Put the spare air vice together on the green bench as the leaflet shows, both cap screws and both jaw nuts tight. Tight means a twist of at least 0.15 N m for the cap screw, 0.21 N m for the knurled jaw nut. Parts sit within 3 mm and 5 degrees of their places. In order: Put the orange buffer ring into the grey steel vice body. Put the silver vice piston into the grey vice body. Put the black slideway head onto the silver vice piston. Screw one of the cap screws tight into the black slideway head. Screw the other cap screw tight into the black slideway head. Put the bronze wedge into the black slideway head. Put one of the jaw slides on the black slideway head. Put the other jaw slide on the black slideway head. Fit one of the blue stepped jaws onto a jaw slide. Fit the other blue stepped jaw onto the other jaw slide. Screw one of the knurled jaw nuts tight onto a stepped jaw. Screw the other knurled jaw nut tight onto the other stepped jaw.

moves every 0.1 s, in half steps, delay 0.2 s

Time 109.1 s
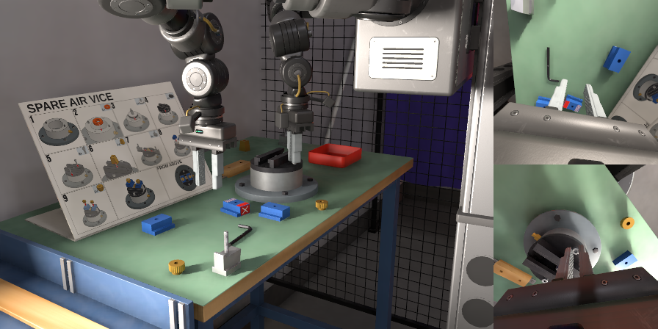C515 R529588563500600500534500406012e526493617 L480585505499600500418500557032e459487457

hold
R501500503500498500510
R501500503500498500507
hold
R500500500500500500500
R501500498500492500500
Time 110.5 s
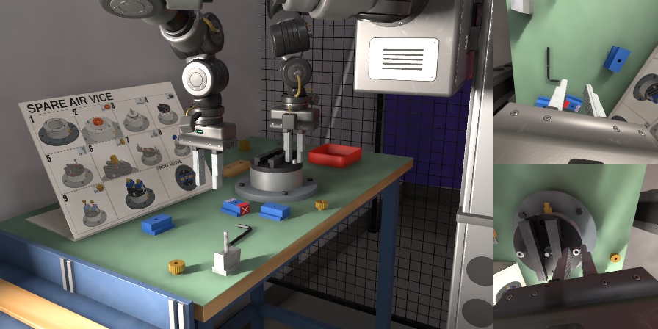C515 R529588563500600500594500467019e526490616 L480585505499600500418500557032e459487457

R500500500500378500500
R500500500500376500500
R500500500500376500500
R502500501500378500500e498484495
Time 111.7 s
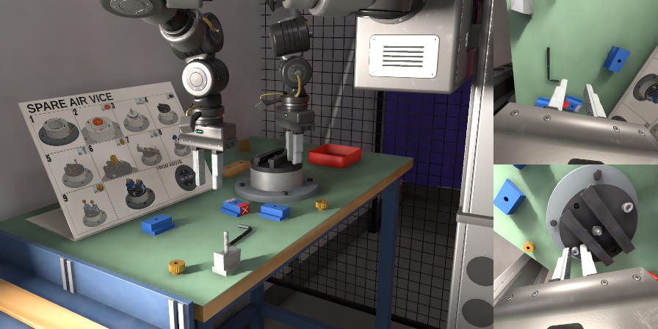C515 R529589563500600500448500586019e525482611 L480585505499600500418500557032e459487457

R500498500500378500500
R500498500498378499500e502504501
R500500500498378499500
R502500501500378500500
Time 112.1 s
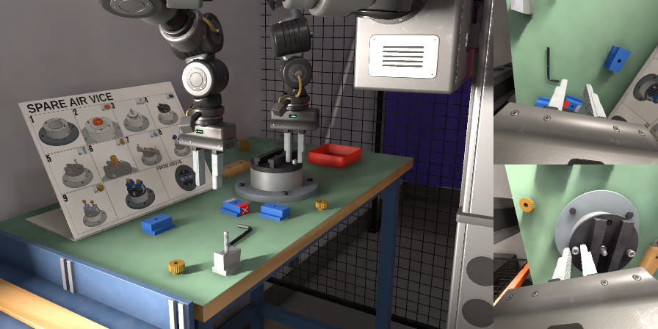C515 R529589563500600501402500521019e524480609 L480585505499600500418500557032e459487457

R500500500500378500500
R500500500500376500500
R500500500500378500500
R500500500500386500500
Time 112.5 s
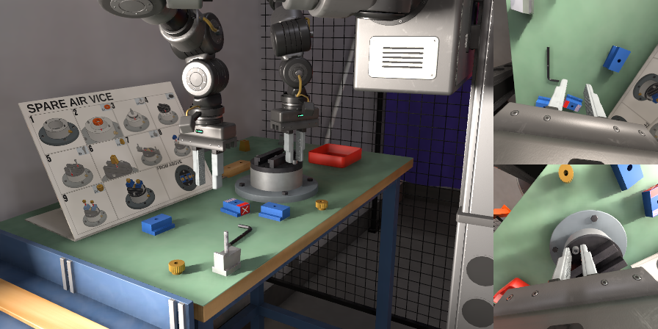C515 R529588563500600500418500443019e524480609 L480585506499600500418500557032e459487457

R502500501500424500500
R500500500500466500500
R500498500500492500500
hold
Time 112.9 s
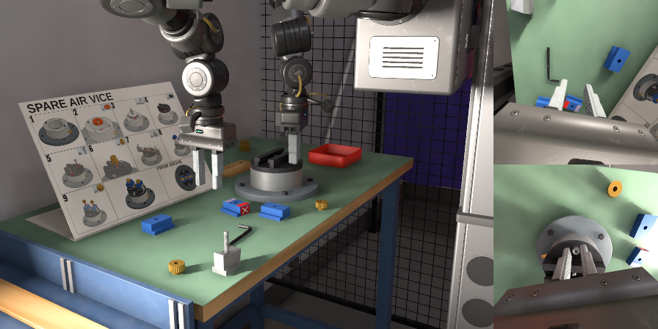C515 R529589563500600500475500403019e524478608 L480585505499600500418500557032e459487457

hold
R502500501500500500481
hold
hold
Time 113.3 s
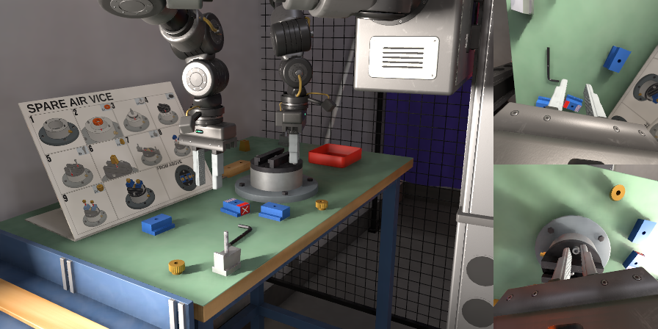C515 R529588563500600500479500402019e524478608 L480585505499600500418500557032e459487457

hold
R502500501500526500500
R502500501500568500500e500506500
R502500501500604500500
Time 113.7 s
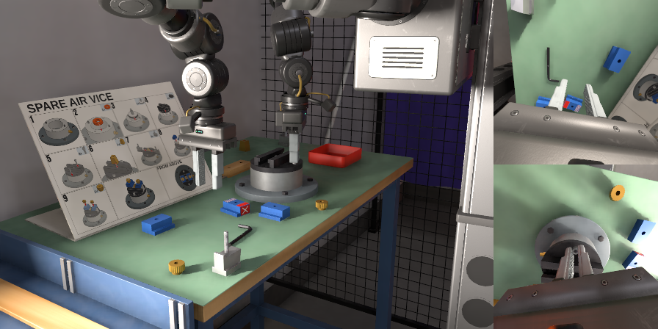C515 R529588563500600500478500402010e524478608 L480585505500600500418500557032e459487457

R502500501500620500500
R500500500500622500500
R500500500500622500500e501512512
R500500500500622500500
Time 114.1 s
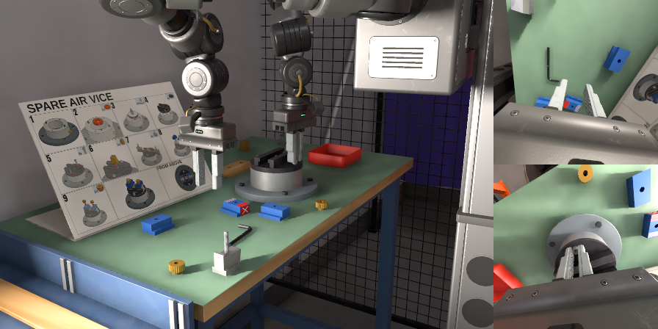C515 R529588563500600500422500437010e524480610 L480585505500600500418500557032e459487457

R500500500500624500500
R500500500500624500500e501512507
R500500500500622500500
R500500500500622500500
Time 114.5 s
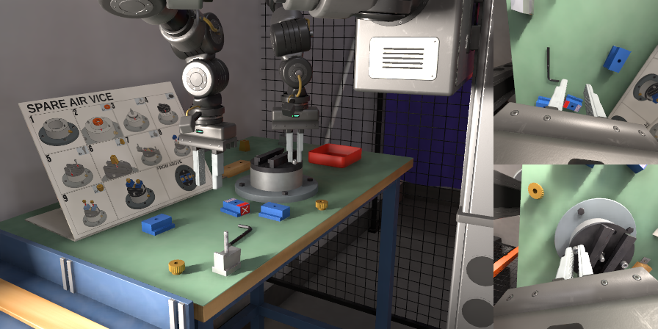C515 R529588563500600500401500514010e525483612 L480585505499600500418500557032e459487457

R500500500500624500500
R498500499500622500500e502512510
R498500499500622500500
R497502501500622500500
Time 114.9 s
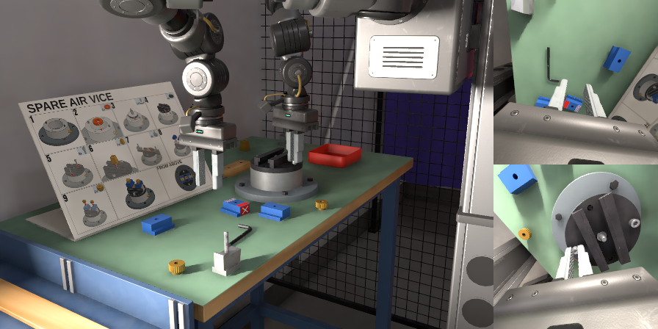C515 R529589563501600500443500582010e525485613 L480585505499600500418500557032e459487457

R497502501500624500500
R497502501502622501500
R497502501502622501500e498510504
R497502501502622501500
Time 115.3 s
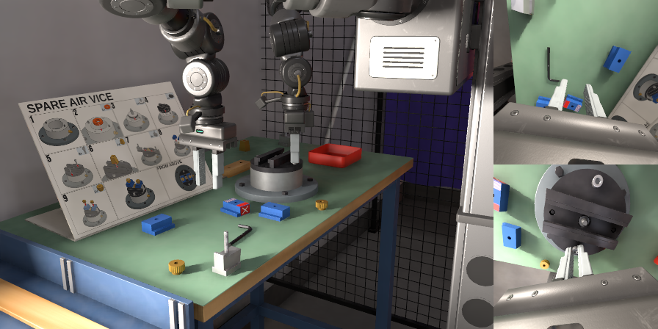C515 R529589563501600500521500598010e526489615 L480585505499600500418499557032e459487457

R499502502500624500500
R499502502500622500500e502512505
R499502502500624500500
R499502502502622501500
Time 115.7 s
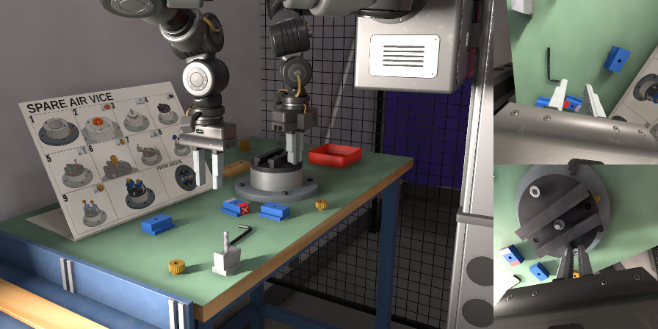C515 R529589562500600499585500552010e526491616 L480585505499600500418500557032e459487457

R499502502502622501500
R499502502500622500500
R499502502500622500500e498490495
R499502502500624500500e496480494
